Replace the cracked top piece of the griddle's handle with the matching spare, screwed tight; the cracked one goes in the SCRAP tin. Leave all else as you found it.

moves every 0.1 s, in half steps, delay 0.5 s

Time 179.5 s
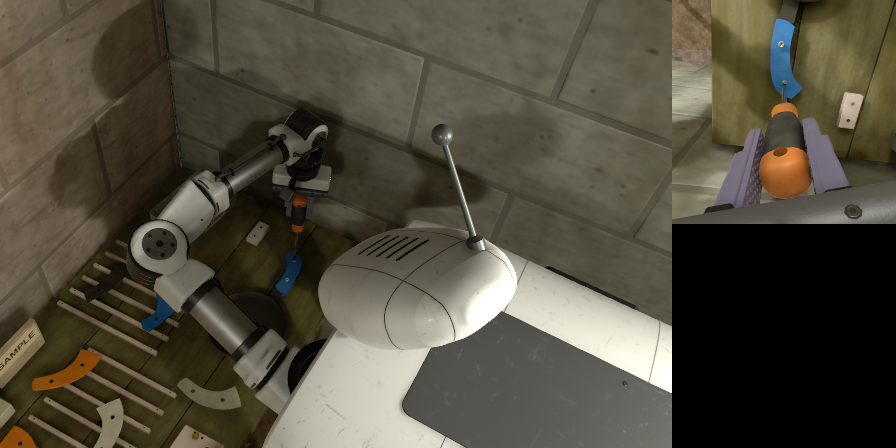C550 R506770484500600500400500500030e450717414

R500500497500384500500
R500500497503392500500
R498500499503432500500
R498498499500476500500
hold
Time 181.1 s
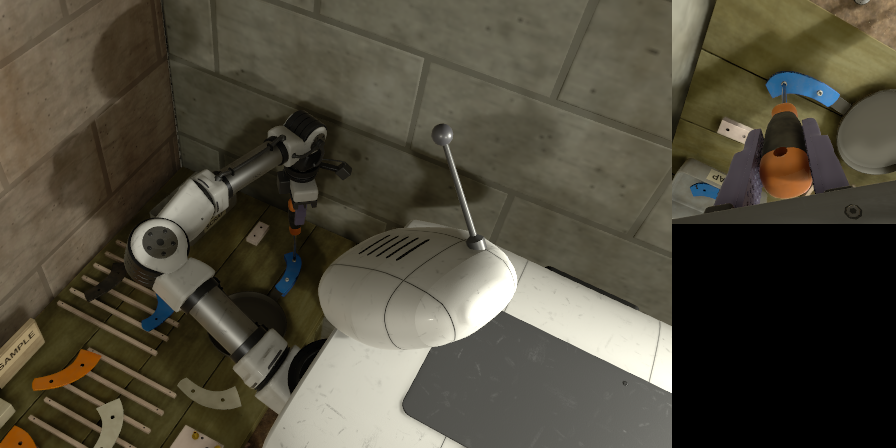C550 R505771483500600500520500402030e450715413

R502504501498618499500
R502504501498618499500e496530507
R503504500498618499500
R503504500500618500500e499516504
R503504500500618500500e500492497
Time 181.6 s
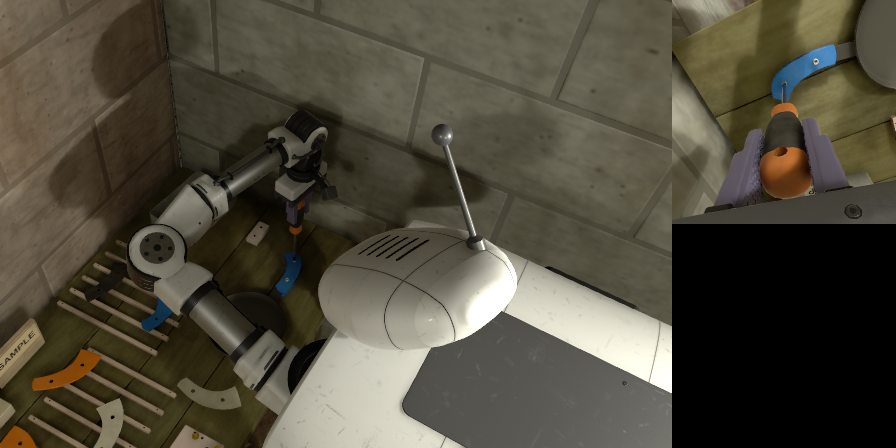C550 R506771484500600500431500427030e449723416

R501504498498618499500e498496496
R501504498498618499500
R501504498498618499500e498500499
R501504498498618499500e498492496
R501504498500618500500
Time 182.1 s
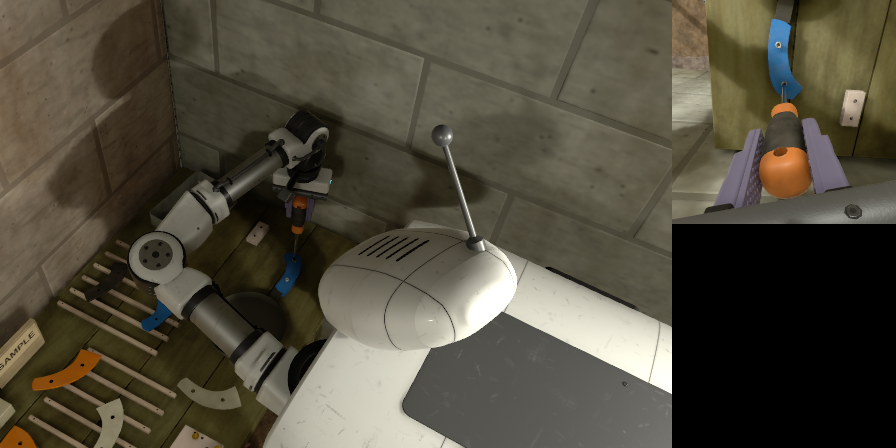C550 R506771484500600500404500527030e448729418

R501504498500618500500e498500496
R498504499498612499500e498490493
R498504499498584499500
R500504500500556500500
R500504500500542500500e499510502
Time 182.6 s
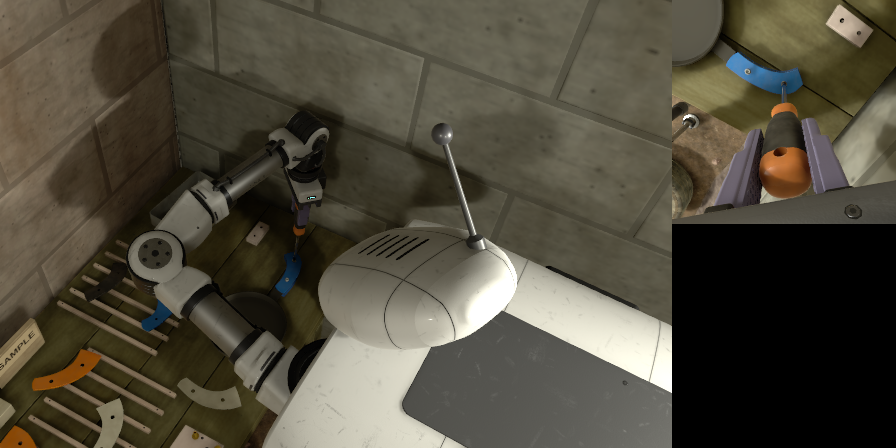C550 R506771483500600500479500598030e448728417

R500504500500538500500
R500504500501538498500
R499504502498544499500e497498495
R499504502498570499500e499482492
R498502499500590500500
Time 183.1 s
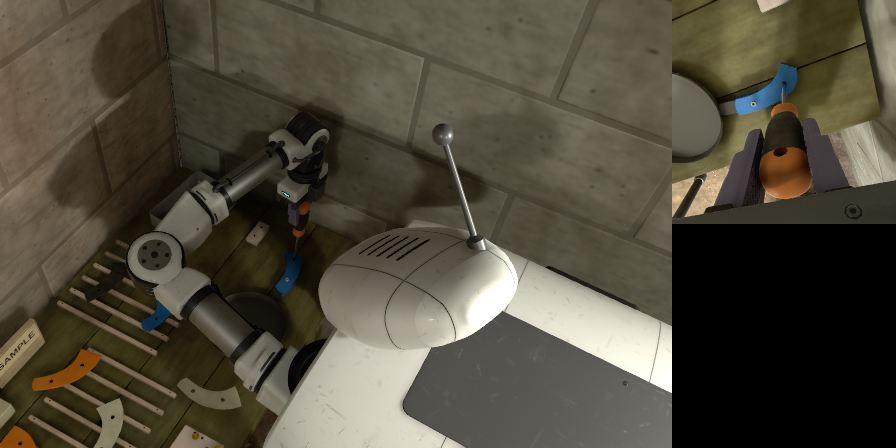C550 R506771483499600500560501580030e448729417

R498496499e498502499
R499490502501502498500e500492497
R502490501501444498500e501478493
R503496500500404500500e504474495
R502500501500388500500
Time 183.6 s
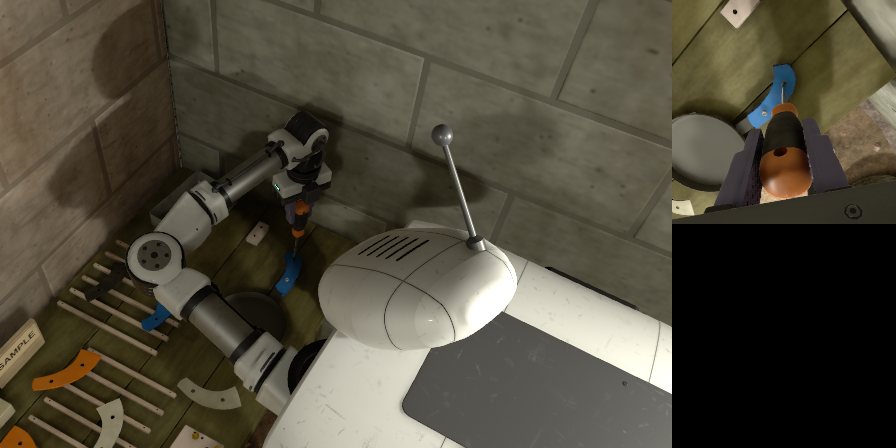C550 R506771483500600499589500546030e448728417

R502500501502386501500e505468491
R502498501503386500500e505476494
R502498501503386500500
R500500503501386498500
R500500503500386500500e508470494
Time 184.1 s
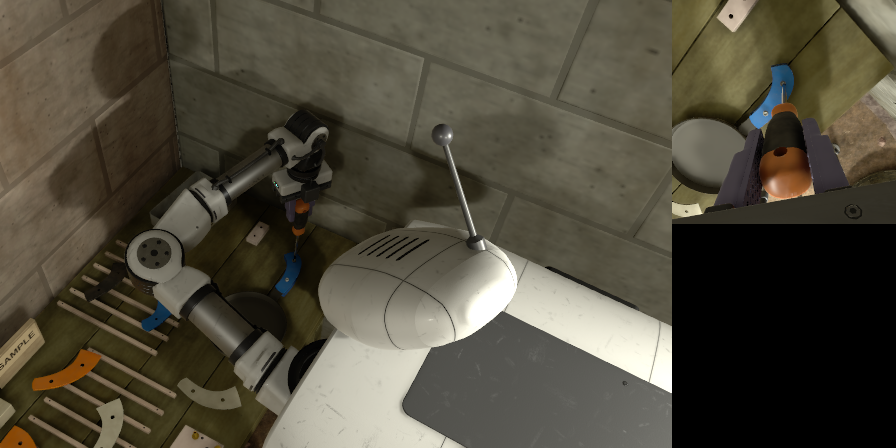C550 R506770483500600500582500557030e448725416

R500500503500386500500e504486498
R499498502503384500500
R499500502503384500500
R499500502500386500500e499506502
R499500502501386498500
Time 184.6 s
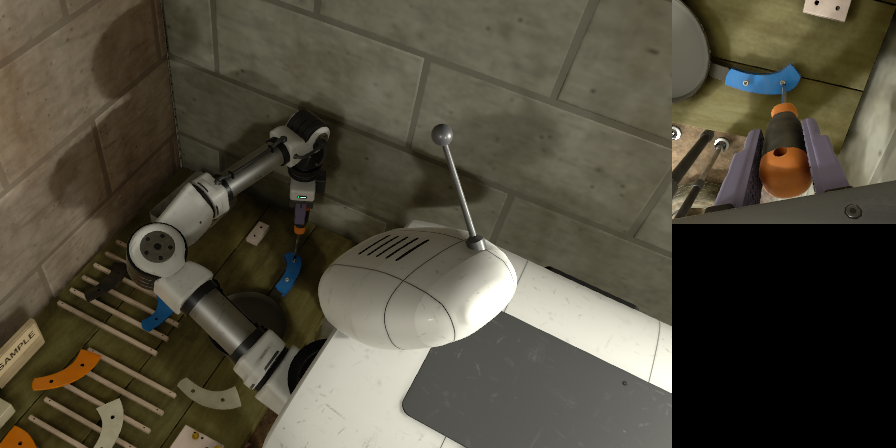C550 R506770483500600500491500600030e449720415

R497500500501386498500e499506502
R497498500500386500500
R500500500500384500500
R498500499503384500500e501492496
R498500499503386500500e494514501
